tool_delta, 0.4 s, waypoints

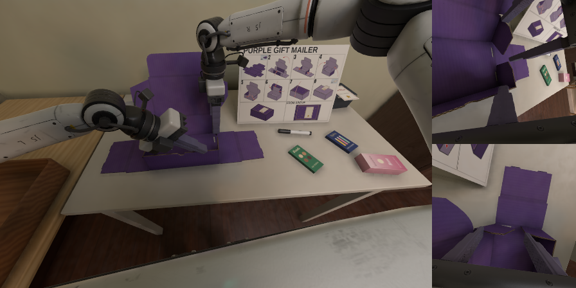R -5 364 400, 1 100 -4, 11 -4 -99, 93. L -43 364 270, 62 75 22, 76 -64 6, 0. Base. Camera 1240, 0 78 62, 100 0 0

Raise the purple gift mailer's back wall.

R500550516504500500489 L500491511503500500500 B500500500
